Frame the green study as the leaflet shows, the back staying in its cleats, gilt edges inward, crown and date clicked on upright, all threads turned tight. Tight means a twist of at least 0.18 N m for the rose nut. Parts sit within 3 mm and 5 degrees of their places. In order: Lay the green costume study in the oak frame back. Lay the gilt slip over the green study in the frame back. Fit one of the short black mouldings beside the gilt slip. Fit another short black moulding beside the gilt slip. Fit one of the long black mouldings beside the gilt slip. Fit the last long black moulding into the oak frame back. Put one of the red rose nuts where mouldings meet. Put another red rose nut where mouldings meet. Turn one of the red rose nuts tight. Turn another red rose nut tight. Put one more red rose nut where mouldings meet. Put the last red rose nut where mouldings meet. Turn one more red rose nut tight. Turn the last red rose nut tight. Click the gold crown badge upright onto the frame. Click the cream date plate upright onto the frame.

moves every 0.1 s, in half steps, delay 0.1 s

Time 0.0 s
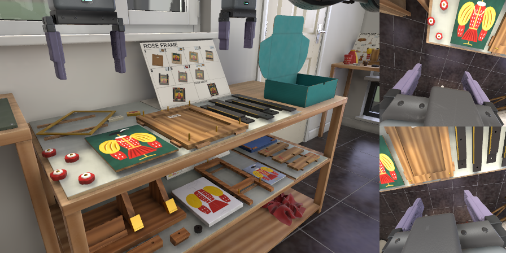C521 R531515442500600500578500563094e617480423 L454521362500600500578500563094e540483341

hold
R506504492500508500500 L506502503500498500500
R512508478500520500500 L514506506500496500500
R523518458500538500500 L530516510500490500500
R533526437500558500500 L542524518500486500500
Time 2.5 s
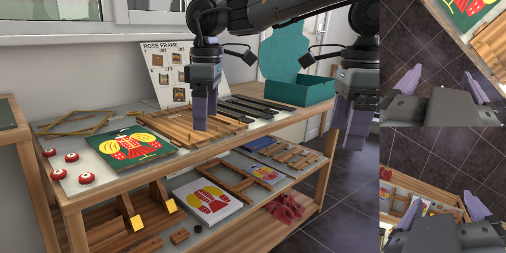C521 R572551361500600500473500404094e640481399 L506551383500600500527500596094e567478320

hold
B503504496
B510514484
B520526470
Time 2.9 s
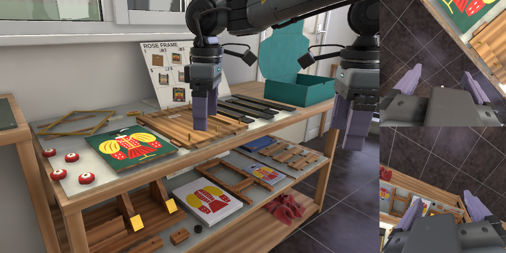C521 R570551361500600500471500404094e638481398 L505551385500600500529500596094e563478320

B528536459
B532540454
B532539455
B527534461
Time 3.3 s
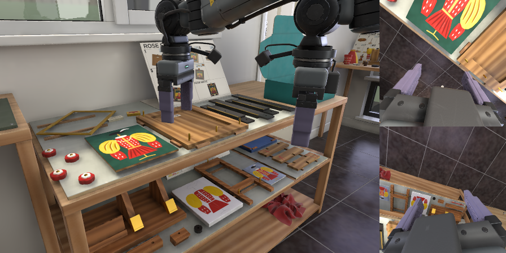C521 R546551365500600500459500409094e620481393 L485551398500600500541500591094e535478326

B518524472
B508511487
B504507492
B508516483
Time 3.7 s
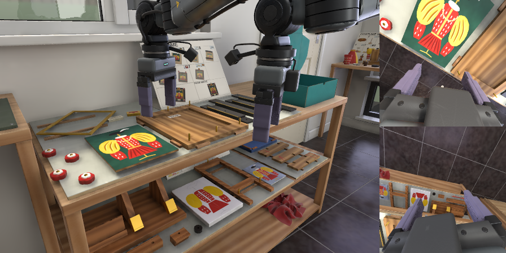C521 R537551368500600500453500412094e612481391 L478551404500600500547500588094e523478329

B515531468
B521542457
B524546453
B523544456
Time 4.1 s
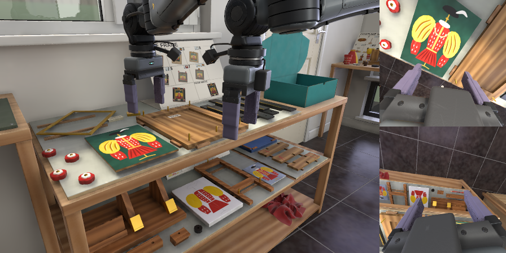C521 R518551372500600500443499418094e595481386 L463551414500600500557500582094e500478335

B519537463
B512525475
B505511489
B503509491
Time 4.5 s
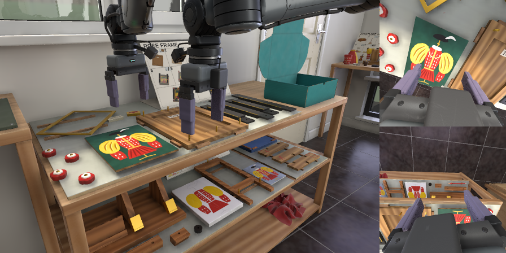C521 R504551376500600500437500423094e583481384 L453551423500600500563500577094e484478341

B505520480
B509536465
B512547455
B514551452
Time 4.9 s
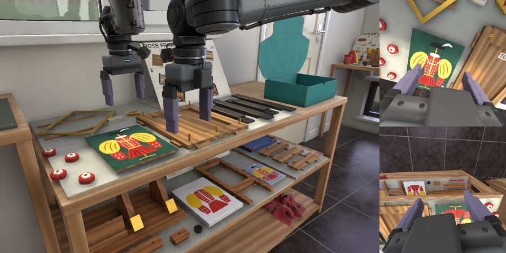C521 R491551379500600500430499429094e570481379 L445551430500600500570500571094e467478345

B513547456
B510537465
B506523478
hold
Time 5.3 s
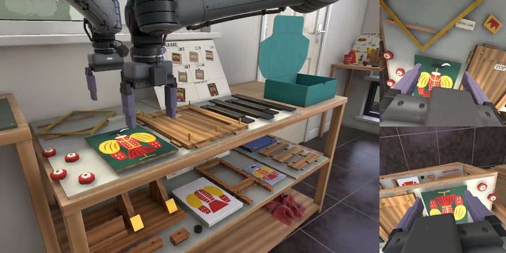C521 R473551384500600500422500437094e552481376 L433551440500600500578500563094e446478353

hold
hold
hold
hold
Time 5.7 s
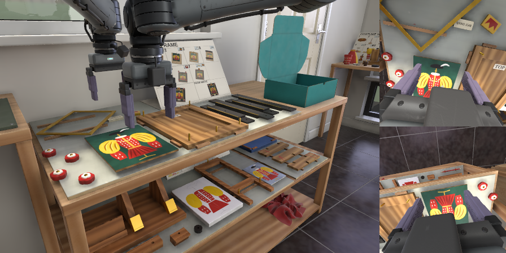C521 R475551384500600500422500437094e553481376 L434551440500600500578500563094e447478353

hold
hold
R500506500e500506500 L500506500e500506500
R500520500e500520500 L500520500e500520500
R500536500e500534498 L500536500e500534500
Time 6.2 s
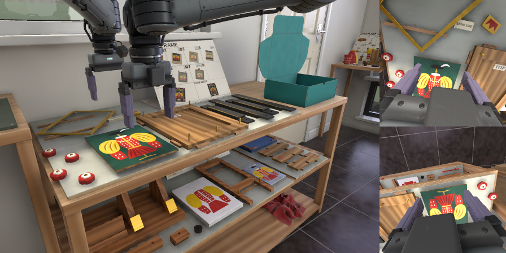C521 R474552384500600500422500437094e553483375 L434552440500600500578500563094e447480353

R500548500e499540492 L500546500e504542503
R500550500e500540490 L500550500e506542503
R500546500e501540494 L502546500e502540500
R500540500e500540498 L500540500e500540500
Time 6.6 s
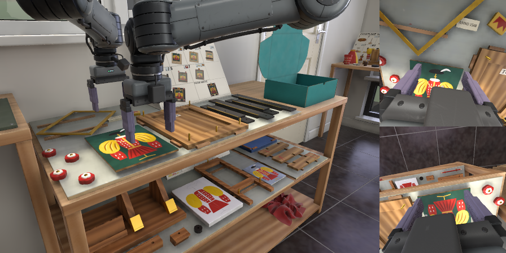C521 R474562384500600500422500437094e553492374 L434562440500600500578500563094e448489354

R500536500e499542504 L500536500e498540500
R500522500e499540516 L500524500e492536497
R500508500e499522514 L500508500
hold
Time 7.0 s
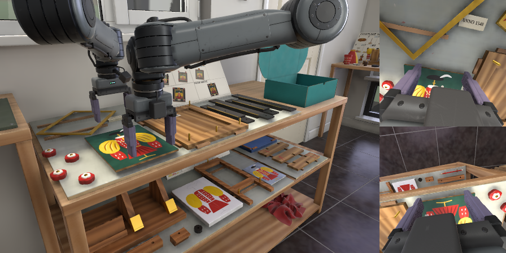C521 R475569384500600500422500437094e553499376 L434569440500600500578500563094e447496353

hold
hold
hold
R500508502 L500508500
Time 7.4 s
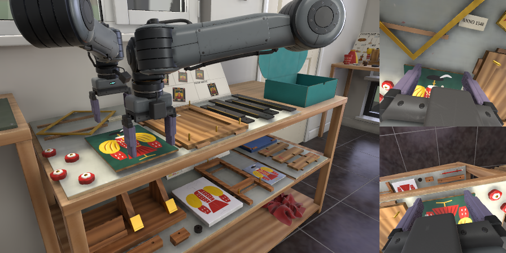C521 R474569384500600500422500437094e553499376 L434569440500600500578500563094e447496353

R500516502e497494475 L500516502
R502524502e493490462 L500524502
R500530502e490488457 L500530502
R500532502e490488464 L502532500
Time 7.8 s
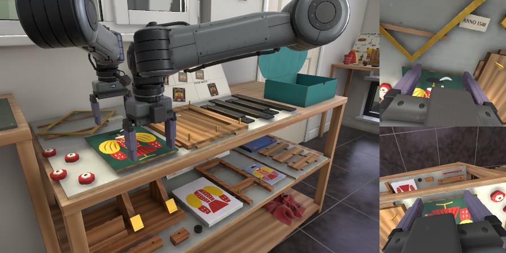C521 R475573384500600500422500437094e551497368 L434573440500600500578500563094e449496355

R500526502e491490474 L502528500
R502518502e491492480 L500520500
R500512500e493494484 L500512500
R498506502e490494488 L501506496
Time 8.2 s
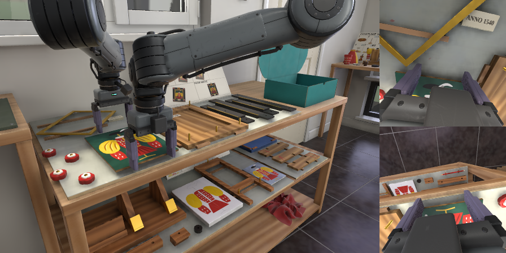C521 R475578385500600500422500437094e549495364 L434578440500600500578500563094e451496356

R495502505e489496492 L503502494
R495500507 L505500493
R494500509 L507500493
R492500511 L508500491
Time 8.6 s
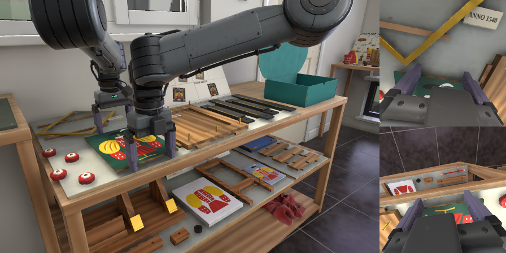C521 R474579385500600499422500437094e547495363 L435579440500600501578500563094e451496355

Re498504512 L508502489
L508502489
R492500513504500503500
hold
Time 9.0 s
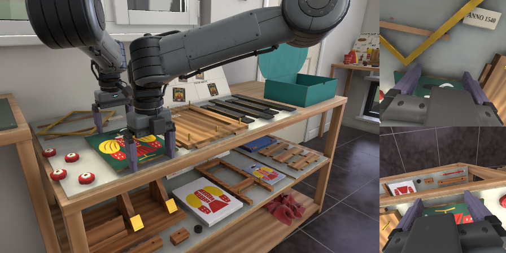C521 R474579385501600499422500437094e547495364 L435578440499600502578500563094e451496355

hold
R492490511 L508496489
R492480511 L508486489
R492466513 L508472489
R492454513 L510460492
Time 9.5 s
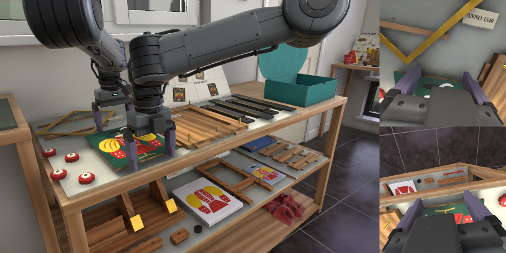C521 R474576385501600499422500437094e548496365 L435576439499600502578500563094e449496353

R495452517 L513458496
R503456525 L520462502
R519468542e521516561 L535474519
R534480559e549522588 L550486536
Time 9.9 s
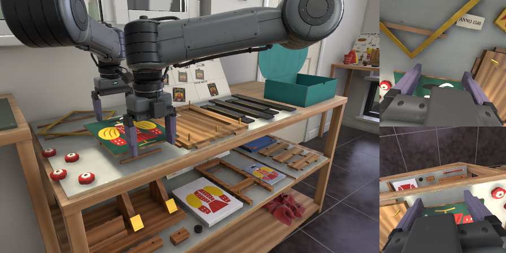C521 R476567387501600499422500437094e550498374 L437567441498600502578500563094e441496354

R548488572e568518584 L564494550
R553494577e569510554 L569500556
R551496575e561504523 L569502554
R551496575e552500506 L569502555
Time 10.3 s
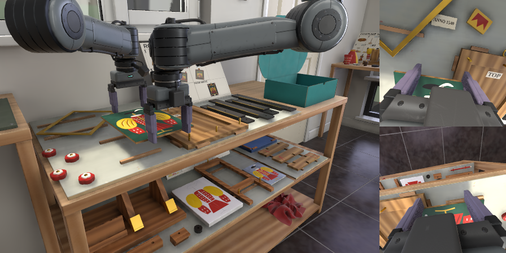C521 R488566400501600499422500437094e564501386 L448565454499600502578500563094e438500368

R551494577e545496496 L569500555
R553496577 L571500556
R553496577 L571500556
R553496579 L569502556
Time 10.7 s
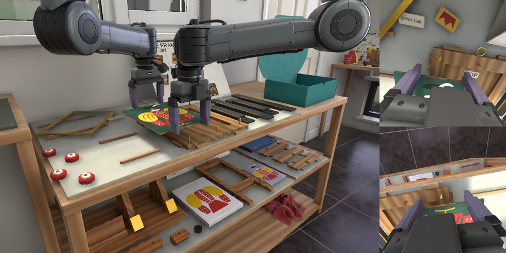C521 R500566414501600498422500437094e573500384 L461565469499600502578500563094e441501384

R551496579 L569502556
R547498574 L566502551
R537504562 L556510539
R523514549 L544520524
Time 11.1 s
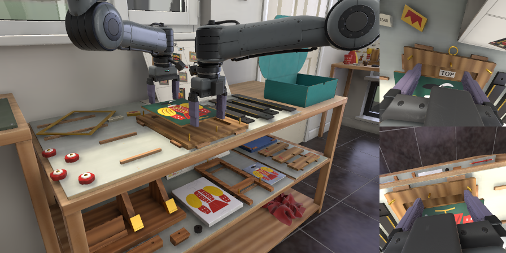C521 R513567428501600498422500437094e575499378 L474566482499600502578500563094e449499399

R509524530 L529532507
R499528518 L517536495
R494524511 L510530488
R492514511 L510520488
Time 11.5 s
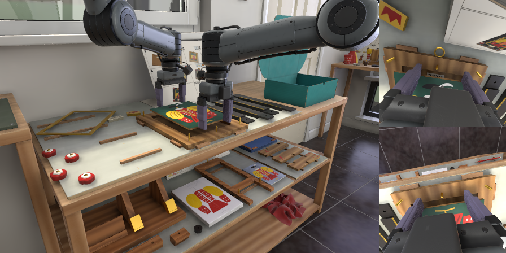C521 R516573431501600498422499437094e567498370 L477572486499600502578500563094e453498402

L510512490
R492496513
hold
hold
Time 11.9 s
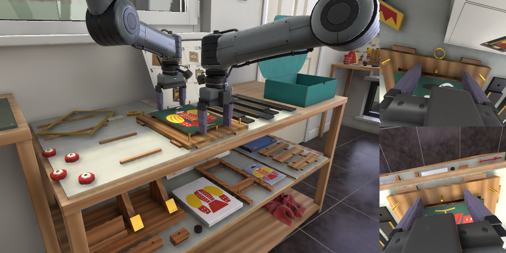C521 R516575431501600498422500437094e566498369 L477574486499600502578500563094e454498402

R492496513 L510504490
R493496515 L512504492
R493496515 L512506492
R493498515 L512508492
R494500513 L512510490
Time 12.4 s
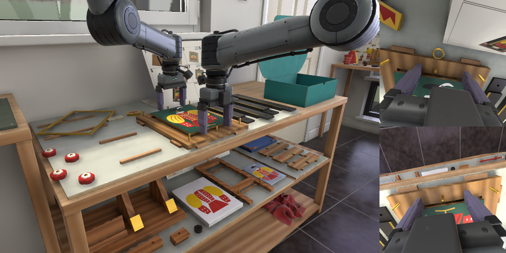C521 R517575432501600498422500437094e565498368 L478575486499600502578500563094e455498403

R492500513 L510510490
R492498511 L510510490
R492498511 L508508489
hold
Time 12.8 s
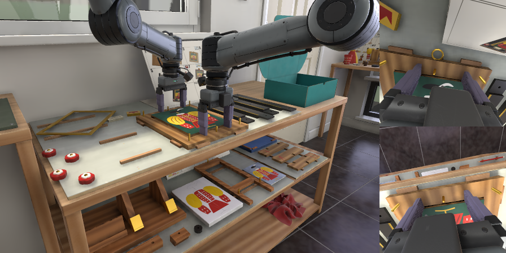C521 R517577432501600498422500437094e564498367 L478576487499600502578500563094e455497403

R492496509 L508502491
R495496507 L505502493
L505502495
R497498504 L503502496
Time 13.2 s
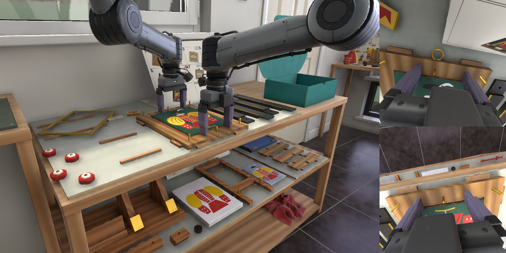C521 R517577432501600499422500437094e564498367 L478576487500600502578499563094e456497403

L502502498
R500498500 L500500500
R502498498 L499500504
R503500496 L497500506
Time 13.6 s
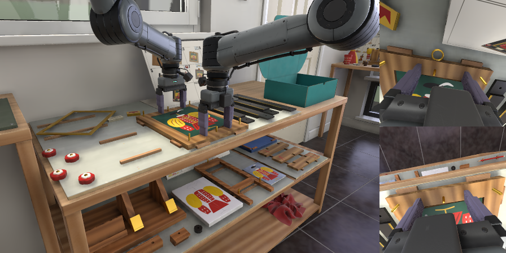C521 R517577432500600500422500437094e564497365 L478577487500600500578500563094e456497404

R503500496
hold
L500500500
R500500500
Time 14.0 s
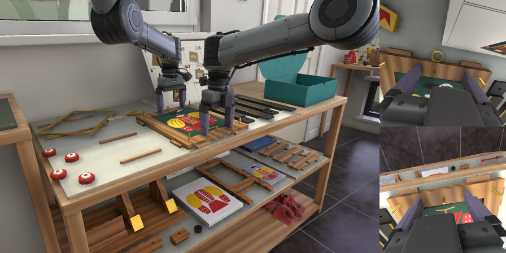C521 R518577431500600500422500437094e564497365 L477577487500600500578500563094e456497404

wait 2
R500496500 L500488500
R500490500 L498476500500502500500
R500486500 L494464497
R500486502 L487456492500504500493
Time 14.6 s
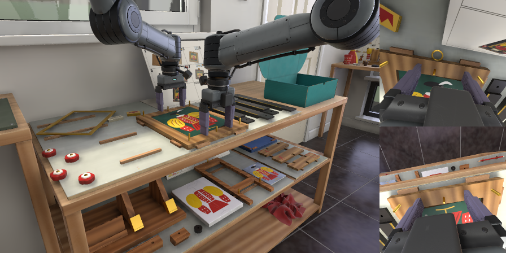C521 R518575431500600500422500437094e565497366 L477573487500600500578500562094e454498403

R496490511 L469462478500510500500
R491496525 L450476462498518500484
R484500544 L434490449498522500500
R479500557 L425498443500524500492
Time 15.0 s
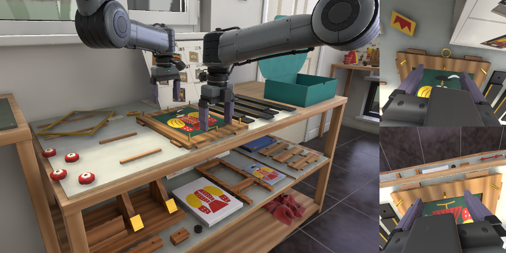C521 R516574435500600500422500437094e564499371 L469566481500600500584500554078e446500393

R478500565 L421500443500526502500
R478500565 L421500443500528502492
R480500565 L423502443500528500500
R480500563 L423502441500526500491
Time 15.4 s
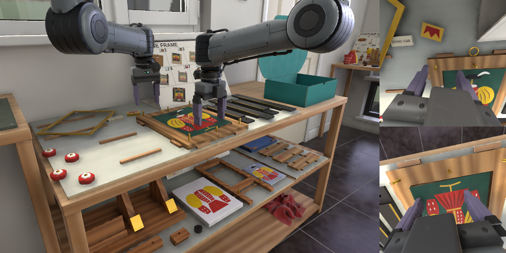C521 R512574450500600500422500437094e556500382 L452566469500600500593500536062e441501378

R481502558 L423500441500526500500
R483504548 L421500443500526500492
R490508531 L423502443500526500500
R495510513 L425502443500526502493
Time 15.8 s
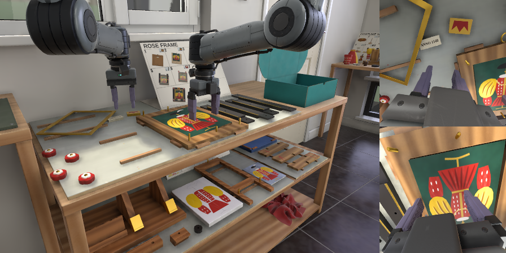C521 R508574461500600500422499437094e549500390 L434566456500600501599500516045e444499365

R498508502 L429506444498524502500
R496506499 L436510451498522500500
R498504498 L457522468500514500500
R498500498 L477534481500508500500
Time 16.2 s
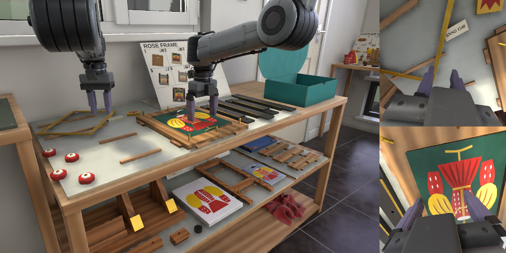C521 R507576462500600500422500437094e547500390 L419567445500600500600500499038e449498360

R496500497 L489534492
L496524499500500502497
R500500500 L498512502
R504500503
